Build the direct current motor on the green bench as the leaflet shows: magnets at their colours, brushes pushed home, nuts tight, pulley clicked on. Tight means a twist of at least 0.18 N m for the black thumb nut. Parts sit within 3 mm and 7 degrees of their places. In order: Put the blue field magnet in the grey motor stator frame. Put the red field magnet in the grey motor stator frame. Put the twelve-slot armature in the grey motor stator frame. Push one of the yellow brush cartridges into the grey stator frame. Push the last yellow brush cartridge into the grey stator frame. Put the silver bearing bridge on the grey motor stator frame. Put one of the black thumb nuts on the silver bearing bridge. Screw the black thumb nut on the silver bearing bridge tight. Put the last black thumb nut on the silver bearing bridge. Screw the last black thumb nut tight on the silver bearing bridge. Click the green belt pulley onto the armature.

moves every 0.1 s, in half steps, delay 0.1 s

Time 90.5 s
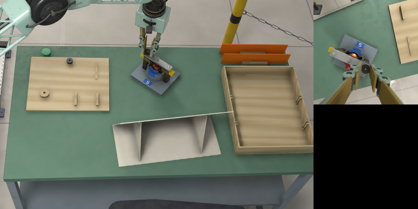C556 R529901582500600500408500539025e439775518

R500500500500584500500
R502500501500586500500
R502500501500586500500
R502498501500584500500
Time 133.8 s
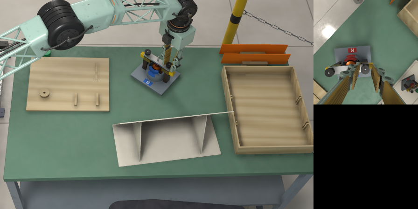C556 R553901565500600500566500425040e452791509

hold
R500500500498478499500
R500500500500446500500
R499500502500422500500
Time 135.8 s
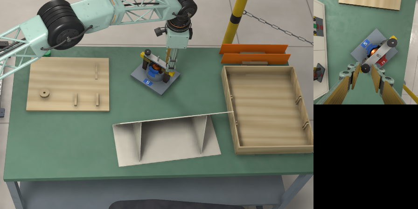C556 R553901565500600500496500600038e452791509

R500500500500416500500
R500500500500416500500
R500498500500416500500
R501500498500414500500
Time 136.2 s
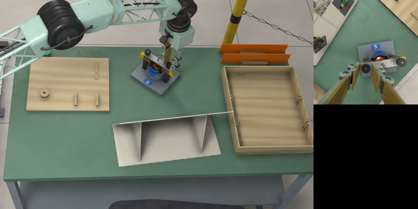C556 R553901565500600500434500575038e452791509

R501500498500414500500
R500500500500416500500
R499500502500416500500
R500500500500416500500
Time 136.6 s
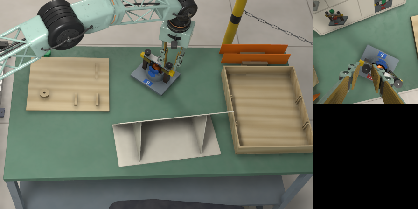C556 R553900565500600500405500530038e452791509

R500500500500416500500
R498500499500416500500
R498500499500416500500
R500500500500416500500
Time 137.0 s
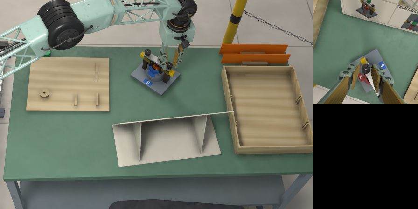C556 R552901565500600500407499463038e452791509

R500498500500414500500
R500500500500414500500
R500500500501416498500
R500500500501416498500
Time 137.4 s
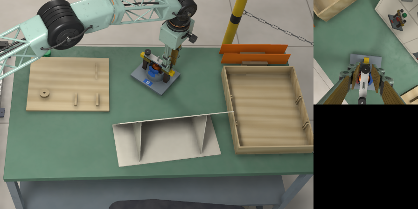C556 R552900565500600500445500416038e452791509

R500500500500416500500
R500500500500436500500
R500502500500470500500
hold
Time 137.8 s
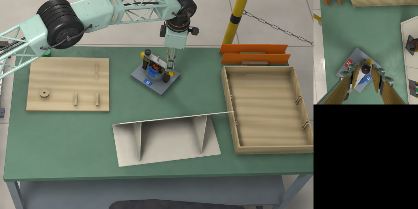C556 R553901565500600500494500400038e452790509

hold
R500500500500500500478
hold
hold
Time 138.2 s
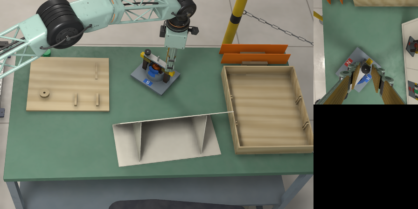C556 R552900565501600500494500400037e452790509

hold
hold
R500500500500522500500
R500500500500554500500
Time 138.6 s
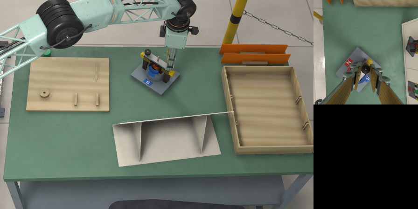C556 R552900565501600500493500400025e452790509

R500500500500578500500
R500500500500584500500
R500500500500586500500
R500500500500584500500
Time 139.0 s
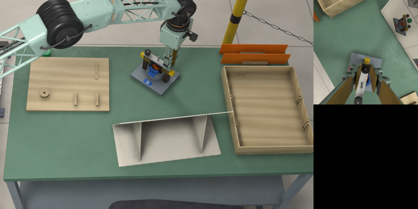C556 R552900565500600500443500418025e452790509

R500500500500586500500
R500500500500586500500
R500500500500584500500
R500500500500584500500
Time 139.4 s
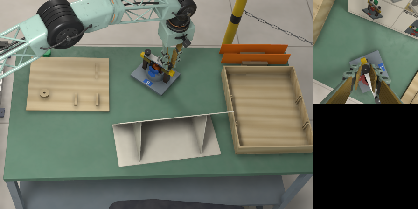C556 R552901565500600499406500466025e452790509

R500500500500584500500
R502500501500584500500
R502500501500584500500
R502500501500586500500
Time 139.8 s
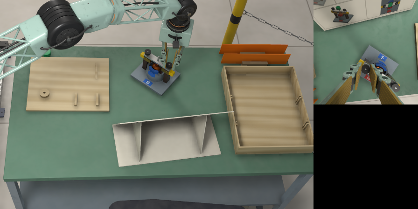C556 R552901565500600499403500526025e452791509

R502500501500586500500
R502500501500584500500
R502500501501584498500
R502500501501584498500
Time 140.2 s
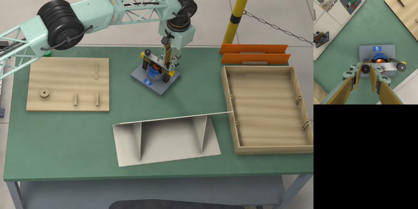C556 R552901565499600499436500577025e452791509

R502500501500586500500
R502500501500584500500
R502500501501584498500
R503500499501584498500
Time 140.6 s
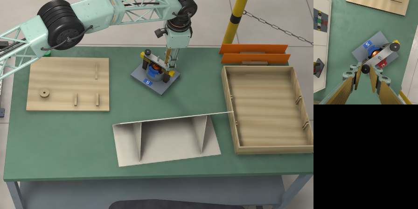C556 R552901565499600500484500599025e452791509

R503500499500586500500
R503500499500586500500
R503500499500584500500
R503500499500584500500
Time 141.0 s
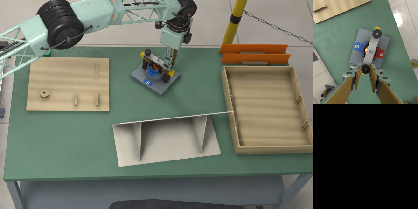C556 R552901565500600500550500586025e452791509

R503500499500584500500
R503500499500586500500
R503500499500586500500
R501500498498586499500
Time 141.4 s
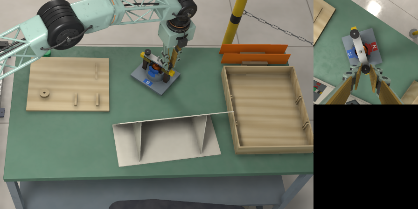C556 R552901565499600501591500542025e452791509

R501498498498584499500
R501498498500584500500
R501498498500584500500
R501498498498584499500
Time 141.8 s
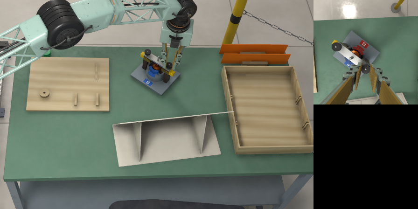C556 R552901565500600501599500490025e452790509

R501498498498584499500
R501498498500584500500
R501498498500564500500
R501498498500532500500
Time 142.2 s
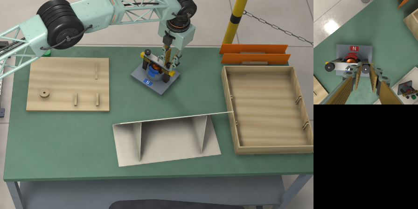C556 R552901565500600500571500430025e452790509

hold
hold
R501498498500498500514
R501498498500498500512
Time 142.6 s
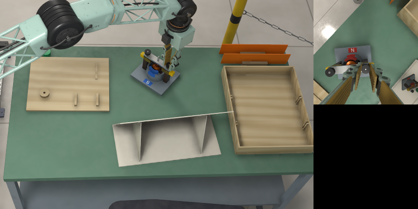C556 R552901565500600500566500425025e452790509

hold
hold
hold
R499502502500478500500
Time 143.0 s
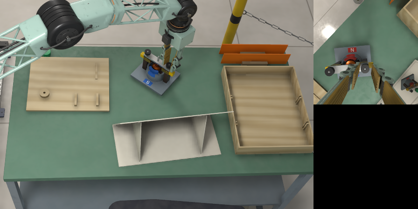C556 R553900565500600500566500425038e452790508

R499502502500446500500
R500500500500422500500
R498500499500416500500
R500500500500416500500
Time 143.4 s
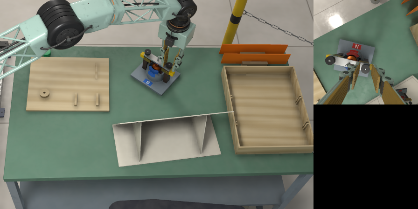C556 R553901565500600500590500457038e452790509

R500500500500416500500
R500500500500414500500
R500500500500414500500
R500500500500416500500
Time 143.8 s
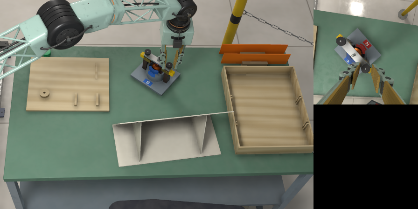C556 R552900565500600500599500517038e452790509

R500502500500416500500
R500498500500416500500
R500500500500416500500
R500502500500416500500
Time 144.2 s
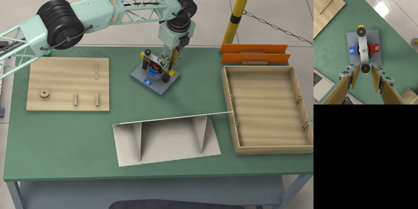C556 R553900565500600500572500570038e452791509

R500500500500416500500
R500500500500416500500
R500500500500416500500
R500500500500416500500
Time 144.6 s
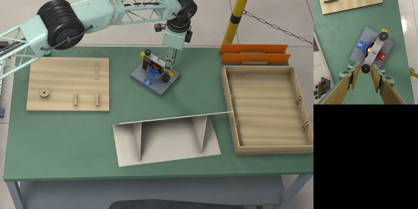C556 R552901565500600500526500597038e452791509

R500500500500416500500
R500500500500414500500
R500500500500414500500
R500500500500416500500
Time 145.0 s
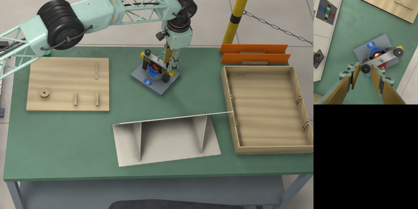C556 R552901565500600500466500594038e452791509

R500500500500416500500
R500500500500416500500
R500500500500416500500
R500500500500414500500
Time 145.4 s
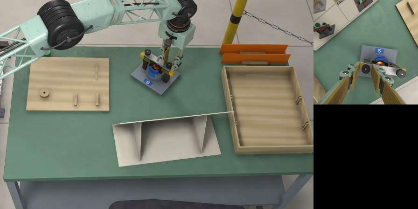C556 R552901565500600500414500551038e452791509

R500500500500414500500
R500500500500416500500
R500500500500416500500
R500500500500416500500
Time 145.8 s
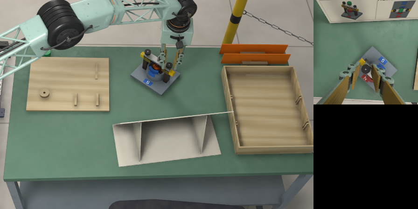C556 R552901565500600500400500500038e452791509

R500500500500416500500
R500500500500416500500
R500500500500416500500
R500500500500416500500
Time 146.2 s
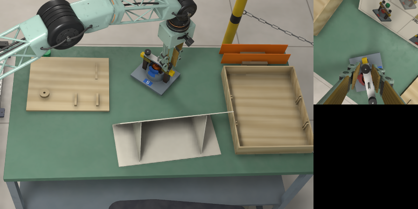C556 R552901565500600499418500443038e452791509

R500500500500416500500
R500500500500414500500
R500500500502414501500
R500500500502436501500
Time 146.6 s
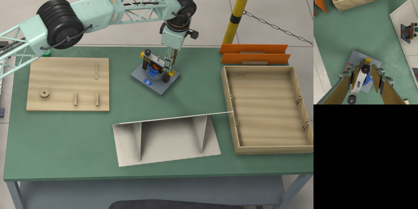C556 R552901565500600499466499406038e452791509

R501500498500470500500
R500500500
hold
R500500500500502500478
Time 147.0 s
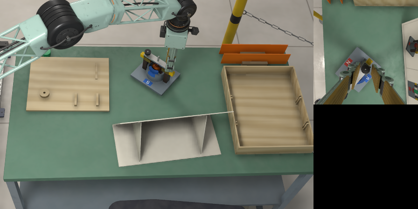C556 R552901565500600500494500400038e452790509

hold
hold
hold
hold
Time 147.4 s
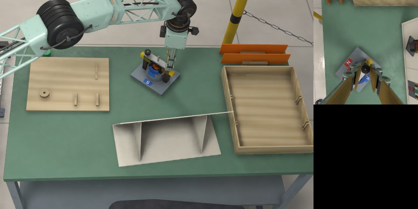C556 R552901565500600500493500400026e452790509

hold
hold
R500500500500520500500
R500500500500554500500
R500500500500578500500
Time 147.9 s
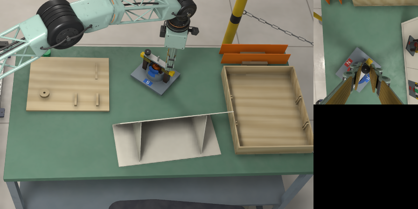C556 R552901565500600500493500400025e452790509

R500500500500584500500
R500500500500584500500
R500500500500584500500
R500500500500586500500
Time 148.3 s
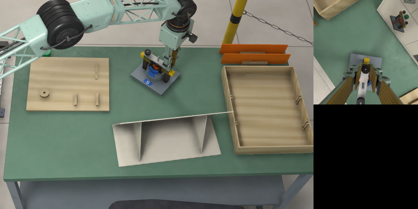C556 R552901565500600500436500423025e452791509

R500500500500586500500
R500500500500584500500
R500500500500584500500
R500500500500584500500
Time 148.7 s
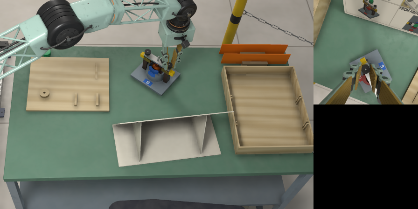C556 R552901565500600500406500466025e452791509

R502500501500584500500
R502500501500584500500
R502500501500586500500
R502500501500586500500
